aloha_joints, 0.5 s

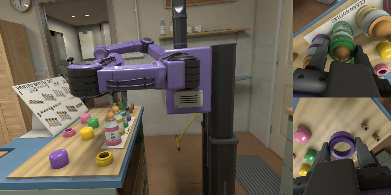R joints 136 47 51 101 88 99 -129, 500 -240 186, 0 0 -100, -64 -77 0, 56. L joints 92 24 96 117 -46 -118 -88, 357 2 123, 0 0 -100, 65 76 0, 57. Torso joints 731. Base. Camera 137 784 344, 10 -97 -23, -99 -8 -8
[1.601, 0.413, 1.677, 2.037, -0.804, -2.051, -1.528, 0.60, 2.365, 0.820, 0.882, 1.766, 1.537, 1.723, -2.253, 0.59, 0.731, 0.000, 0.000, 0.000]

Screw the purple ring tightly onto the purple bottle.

[1.562, 0.411, 1.697, 2.039, -0.819, -2.079, -1.637, 0.50, 2.361, 0.819, 0.882, 1.766, 1.536, 1.720, -2.251, 0.49, 0.733, 0.000, 0.000, 0.000]
